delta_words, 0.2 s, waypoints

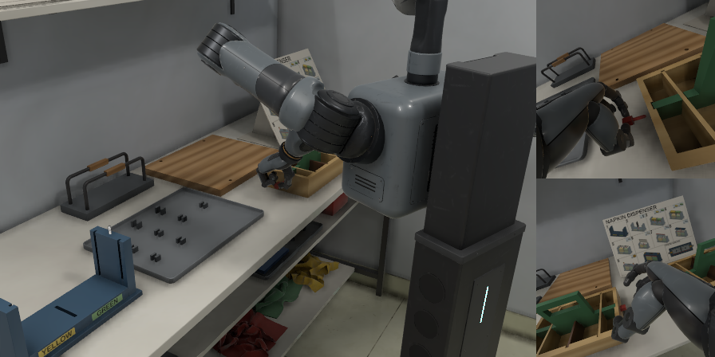R 267 564 1689, -68 63 -36, -47 0 88, 39, tips 17 9 116, 27 84 117, 6 44 75, -13 40 66. L 28 674 1439, 11 98 19, 92 -3 -39, 3, tips 17 -31 108, 25 -57 109, 6 -45 63, -14 -42 57. Base. Camera 708, 0 41 91, 100 -1 0

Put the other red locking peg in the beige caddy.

R right 0 close 1t500500500i500500500m500500499r500500500 L right 1 away 2 tipaway 0 close 3t501494498i499506497m500500500r500500500 B500500500
